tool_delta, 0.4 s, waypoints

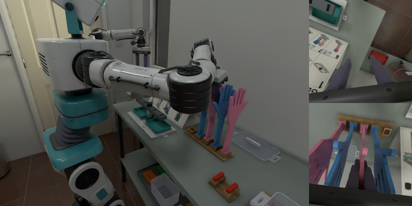R 283 265 658, 42 87 25, -51 0 86, 8. L -93 238 1199, 0 100 0, -88 0 47, 54. Base. Camera 497, 1 39 92, 100 -2 0

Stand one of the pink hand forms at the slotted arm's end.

R495501436500500500492 L500500500
